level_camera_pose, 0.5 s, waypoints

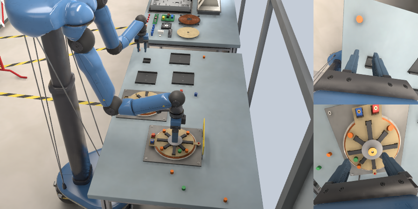R 92 1203 1188, 0 100 0, 10 0 100, 86. L -104 1256 2061, 0 100 -1, 100 0 -7, 37. Base. Camera 2174, 0 65 76, 100 0 0
R523801547500600500510500600086 L474814765500600499600500493037 B500500500

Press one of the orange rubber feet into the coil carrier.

R523801547500600500509500600086 L468818786500600500600500503037
